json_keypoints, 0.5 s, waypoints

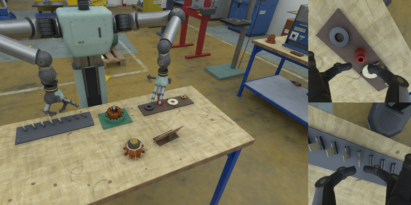R 415 -261 68, 0 -1 -100, -42 91 -1, 15, tips 0 -17 129, 23 103 129, 0 16 131, -23 103 129. L 472 333 76, 1 0 -100, -71 71 -1, 34, tips 0 27 129, 23 -103 129, 0 -25 131, -23 -103 129. Base. Camera 1402 -196 771, -73 38 -57, 43 90 5
{"right": {"points": [415.1, -260.3, 187.9, 422.7, -277.3, 68.0, 408.0, -245.6, 67.7], "thumb": [0.0, -17.1, 128.7], "index": [23.0, 102.7, 129.0], "middle": [0.0, 15.5, 130.9], "ring": [-23.0, 102.6, 128.8]}, "left": {"points": [471.3, 333.7, 196.1, 453.4, 352.5, 75.8, 491.5, 314.3, 76.3], "thumb": [0.0, 26.9, 129.2], "index": [23.0, -102.8, 128.8], "middle": [0.0, -24.7, 130.9], "ring": [-23.0, -102.9, 128.7]}, "base": [0.0, 0.0, 0.000]}

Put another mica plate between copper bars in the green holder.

{"right": {"points": [415.1, -260.9, 163.3, 421.2, -274.5, 43.4, 409.6, -249.4, 43.1], "thumb": [0.0, -12.1, 128.7], "index": [23.0, 102.2, 129.3], "middle": [0.0, 10.5, 130.9], "ring": [-23.0, 102.9, 128.5]}, "left": {"points": [471.4, 333.9, 196.0, 453.6, 352.5, 75.8, 491.5, 314.5, 76.3], "thumb": [0.0, 27.2, 128.7], "index": [23.0, -103.1, 128.3], "middle": [0.0, -24.6, 131.0], "ring": [-23.0, -102.5, 128.3]}, "base": [0.1, 0.1, 0.000]}
